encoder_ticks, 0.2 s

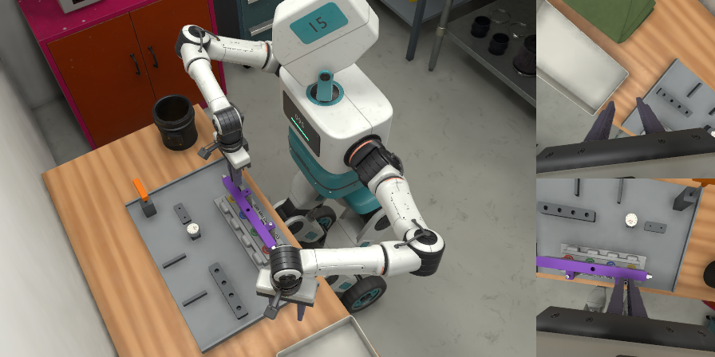R joints 118 16 -96 106 -64 85 -96, 356 -14 175, 1 -1 -100, 5 -100 1, 9. L joints 140 67 -126 93 -71 100 70, 427 427 208, 0 0 -100, 74 -67 0, 50. Torso joints 278. Base. Camera 652 873 1464, -24 -53 -81, -88 47 -5
3386,2236,952,3254,1314,3018,955,9,3640,2806,609,3108,1236,3182,2842,50,278,0,0,2048

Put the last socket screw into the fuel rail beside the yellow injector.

3384,2213,953,3285,1315,2992,1003,6,3639,2805,609,3108,1235,3181,2843,50,278,0,0,2048
